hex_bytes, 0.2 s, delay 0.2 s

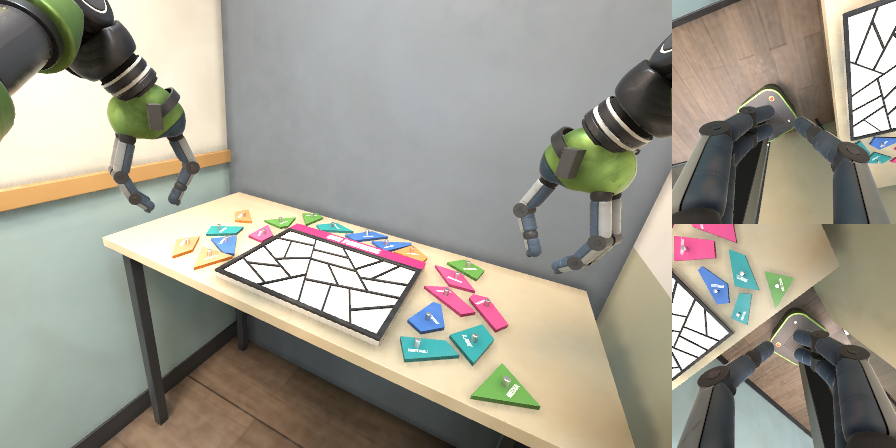R 288 177 371, 0 100 0, 51 0 -86, 21, tips 0 -20 145, 12 18 146, -12 18 146. L -244 178 462, 0 100 1, 77 -1 64, 21, tips 0 20 146, 12 -18 147, -12 -18 147. Base. Camera 1267, 3 40 92, 100 -8 0

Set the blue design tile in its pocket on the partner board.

8057E6805800800800D538008008008008008008008008008208038078107FD800D4B8008008008008008008008008009C891D784
